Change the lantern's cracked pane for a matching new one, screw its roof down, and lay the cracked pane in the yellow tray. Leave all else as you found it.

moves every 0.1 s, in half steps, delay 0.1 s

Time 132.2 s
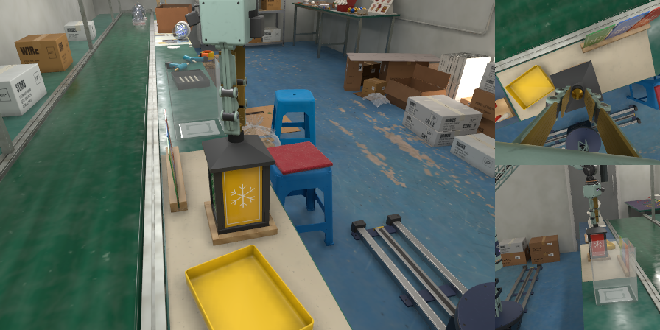C529 R492569422500600500528500596039e596430418

R500500500500582500500
R500500500500582500500
R500500500500582500500
R500500500500582500500
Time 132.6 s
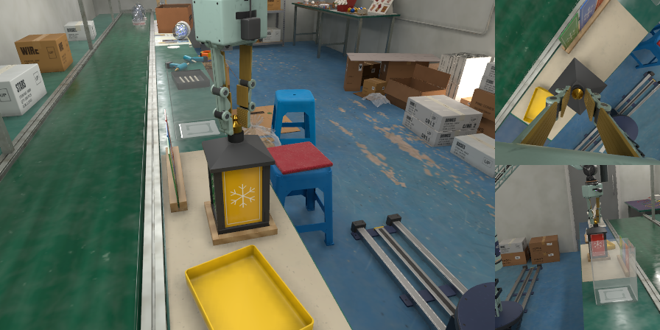C529 R492569422500600500576500565039e596429418

R500500500500582500500
R500500500500582500500
R500500500500582500500
R500500500500582500500
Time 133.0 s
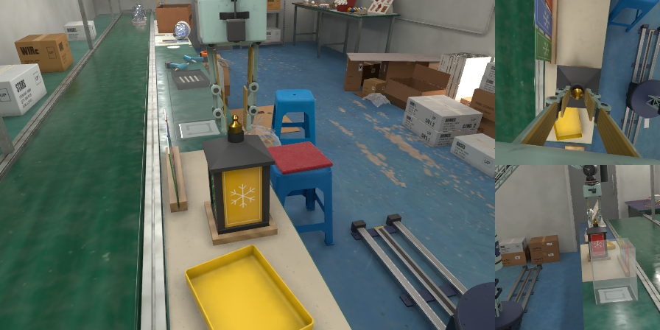C529 R492569422500600500599500510039e597429418

R500500500500582500500
R500500500500582500500
R500500500500582500500
R500500500500582500500
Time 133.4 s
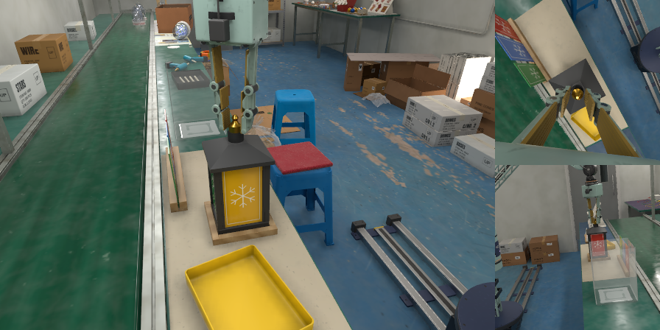C529 R492569422500600500588500452039e597429418

R498500500500582500500
R498500500500582500500
R500500500500582500500
R502500500500582500500
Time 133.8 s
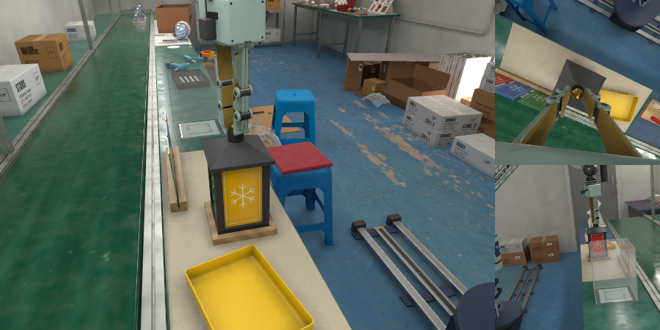C529 R492569422500600500544500410039e596429418

R500498500498582500500
R500500500498582500500
R500500500500582500500
R500500500500582500500
